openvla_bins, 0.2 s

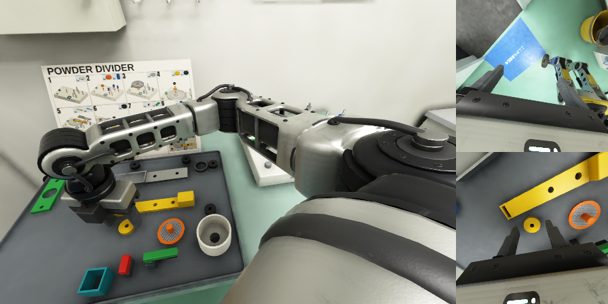R -238 157 406, 0 74 67, 100 4 -4, 54. L -428 359 -63, 0 74 67, 68 -49 55, 110. Base. Head -47 42. Camera 422, 0 -74 -67

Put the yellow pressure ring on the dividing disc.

128 132 133 128 128 128 125 128 128 128 128 128 128 255 128 128 128 128 128
